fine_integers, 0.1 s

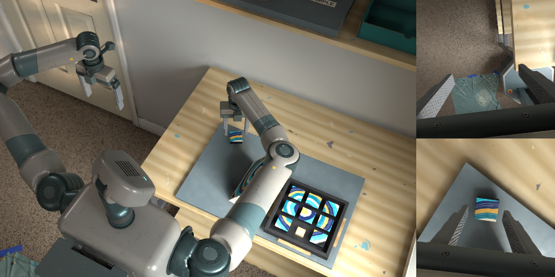R 722 -21 66, 0 0 -100, 47 -88 0, 68. L 481 395 301, 0 0 -100, 0 -100 0, 128. Base. Camera -303 -448 1578, 51 28 -82, 46 -89 -1
72228,-2082,6599,-30444,-7623,14,6833,48059,39515,30050,31402,19,-23,12800,0,0,0

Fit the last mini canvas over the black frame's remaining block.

72265,-2167,5890,-30435,-7648,13,6833,48067,39577,30018,31406,24,-10,12800,0,9,4
